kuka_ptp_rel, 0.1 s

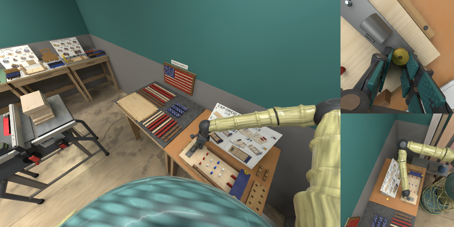R joints 95 38 51 117 -105 -57 -3, 591 -136 893, 1 0 -100, 100 -9 0, 26. Torso joints 837. Base. Camera 131 13 1686, 69 11 -72, 16 -99 0

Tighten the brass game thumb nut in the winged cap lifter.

PTP_REL {A1 -0.06, A2 -0.06, A3 0.23, A4 -0.09, A5 0.45, A6 -0.15, A7 1.67}
GRIP(0.3)
